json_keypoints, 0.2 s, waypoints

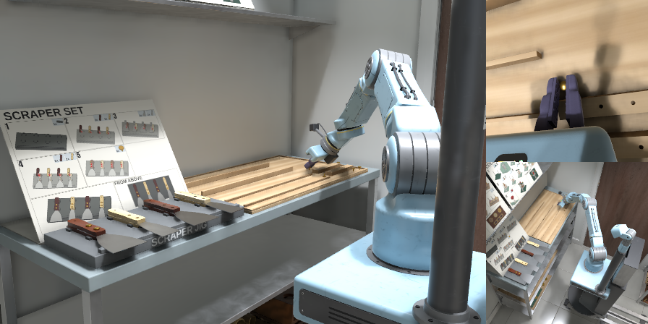R 606 -501 31, 70 1 -71, 1 -100 -1, 10. Base. Camera -248 843 363, 64 -74 -20, -76 -65 0
{"arm": {"points": [521.8, -502.0, 116.5, 606.2, -485.5, 31.4, 606.4, -515.6, 31.1]}, "base": [0.0, 0.0, 0.000]}

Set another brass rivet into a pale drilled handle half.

{"arm": {"points": [520.3, -486.2, 145.6, 604.7, -474.9, 60.5, 604.9, -494.9, 60.3]}}
